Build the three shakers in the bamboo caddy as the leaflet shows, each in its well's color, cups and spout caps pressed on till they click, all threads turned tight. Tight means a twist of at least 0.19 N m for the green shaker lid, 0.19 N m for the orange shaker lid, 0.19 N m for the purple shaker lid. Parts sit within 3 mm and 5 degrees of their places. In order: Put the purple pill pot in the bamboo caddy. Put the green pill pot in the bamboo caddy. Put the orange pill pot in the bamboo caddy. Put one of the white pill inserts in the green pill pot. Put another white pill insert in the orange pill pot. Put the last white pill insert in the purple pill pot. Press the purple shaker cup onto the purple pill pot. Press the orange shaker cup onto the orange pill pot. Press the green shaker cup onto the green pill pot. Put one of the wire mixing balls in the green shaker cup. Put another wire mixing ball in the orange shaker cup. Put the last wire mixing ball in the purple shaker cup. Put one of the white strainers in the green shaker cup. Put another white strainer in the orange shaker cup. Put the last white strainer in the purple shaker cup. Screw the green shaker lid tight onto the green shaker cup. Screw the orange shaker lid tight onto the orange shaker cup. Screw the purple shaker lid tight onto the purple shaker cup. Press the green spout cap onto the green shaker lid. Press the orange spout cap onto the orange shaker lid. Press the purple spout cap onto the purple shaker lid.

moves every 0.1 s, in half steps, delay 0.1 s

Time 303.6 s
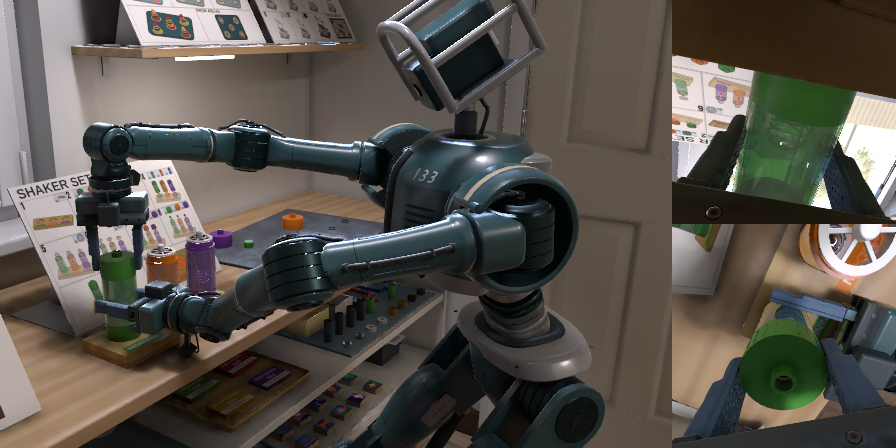C516 R409600524500600500600500509059e459557579 L403616525407500537463500407057e493576454

R500500500
L498500499500496500500
hold
R500500500498504499514 L498500499500496500521
hold
hold
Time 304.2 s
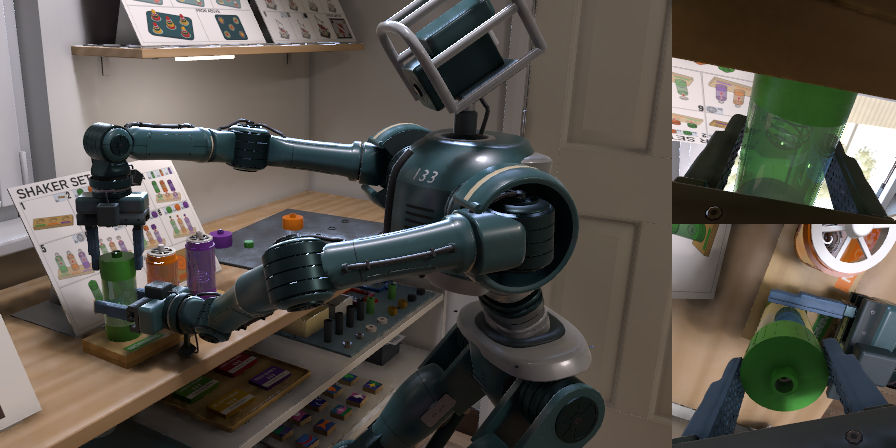C516 R409600524500600500600500507065e459557579 L403616525407500536464500407064e493576454

hold
hold
hold
R500498500
R500480500
R501460502500498500500 L504500499
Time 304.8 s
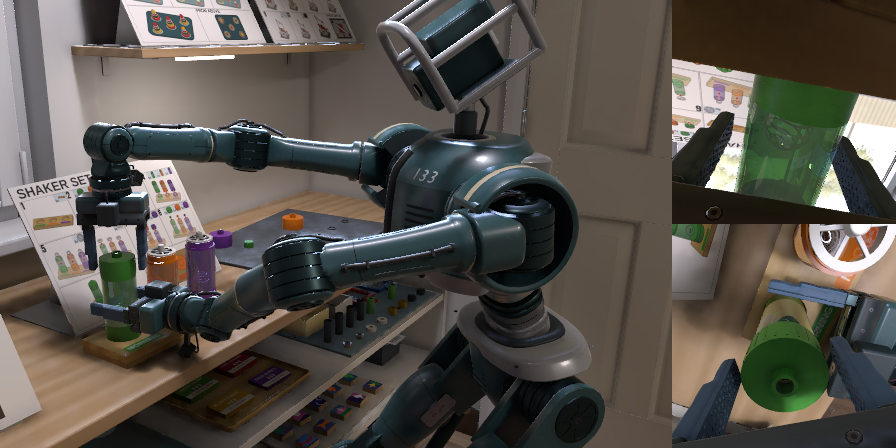C516 R409600524500600500600500506072e459556579 L403616525406500535465500406078e493576454

R507440519500492500500 L519498493e501490490
R514434541500486500500 L535498485e505488474
R522452570500476500500 L561500475e509484459
R533480592500466500500e511492605 L584500473
R536504601500462500500e520502617 L593500494500504500500
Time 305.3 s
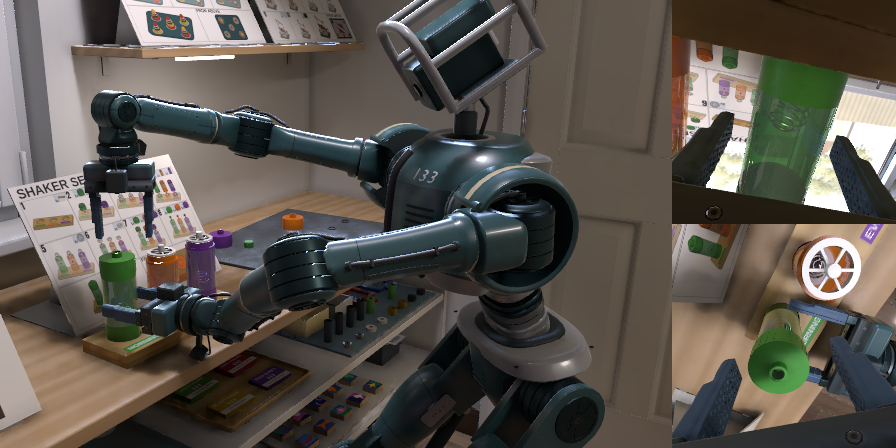C516 R413587535500600500598500520072e460551593 L413616521406500535465500406078e495572446

R537512606500462500500e526512615 L593498524500506500500
R538520604501464498500 L578500555500510500500
R536522603501464498500 L562500575500514500500
R537522606501462498500 L543500570502512501500
R537522606501462498503 L527500551502508501500
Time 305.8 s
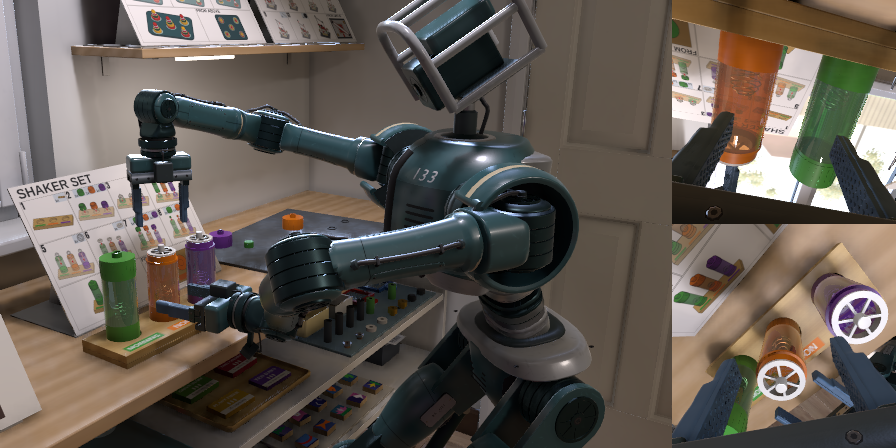C516 R422590563499600499586501552072e469556622 L433616532409500542458500409078e494574449

R536520603501462498500 L512500526
R536520603500464500500
R536522603500464500500 L500500500
R536522601500464500500
R536522601501462498500
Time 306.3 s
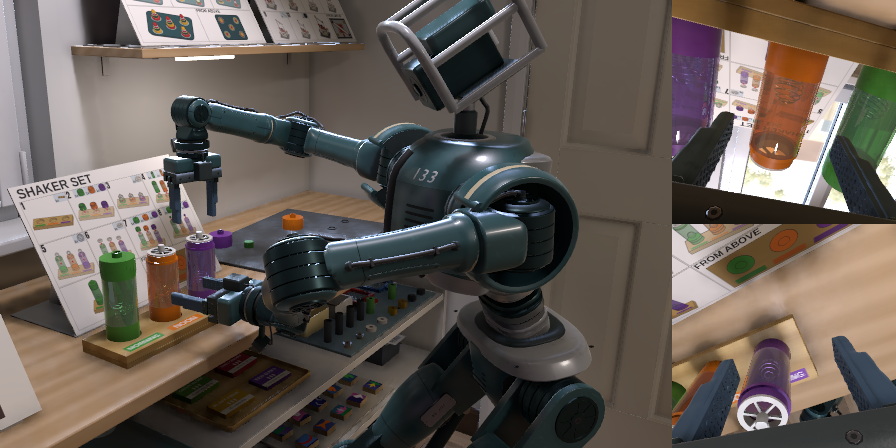C516 R431595588499600499566501575075e482561639 L435616537410500544456500410078e493574450

R536522603502462499500
R535520605502462501500
R536520603500464500500
R536520603500464500500
R534522603502464499500
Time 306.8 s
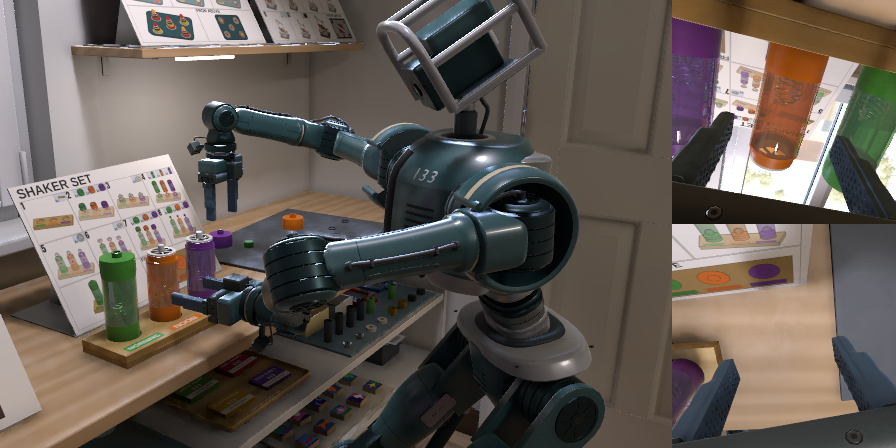C516 R441602618500600499534501594075e507565655 L436616537410500544456500410078e493574450

R536522603502462499500
R536522601500462500500
R536522603500462500500e563510513 Le500498500
R536520603502464501500e556510507
R535520605502464501500e550508506
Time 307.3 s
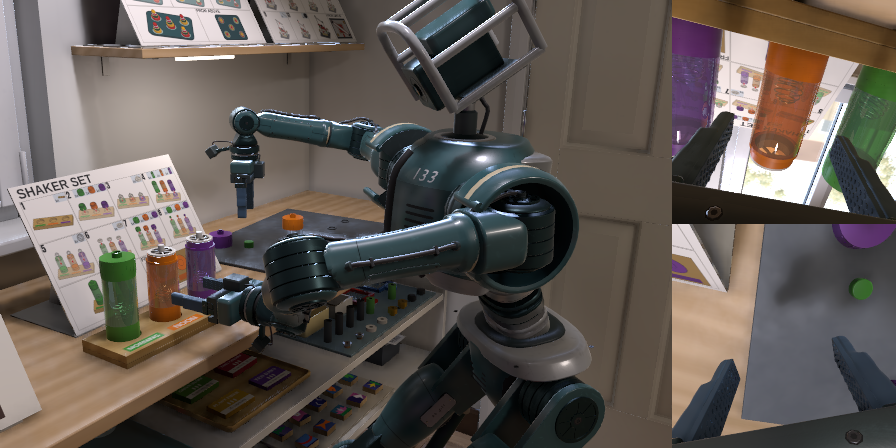C516 R450608645500600499500501600075e524567660 L435616537410500544456500410078e493574450

R535522605502462501500e545506502
R534522603500462500500
R536522603500462500500
R538522604502462499500
R536520603502462501500
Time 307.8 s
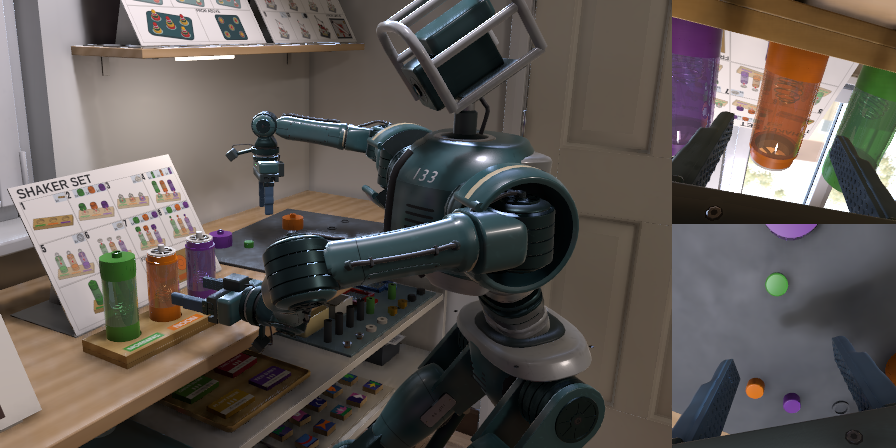C516 R460613673500600498467502594075e533567660 L435616537410500544456500410078e493574451

R536520603502464501500
R536522603502464501500
R534522603502462499500
R533520598502464499500
R525518575502472501500
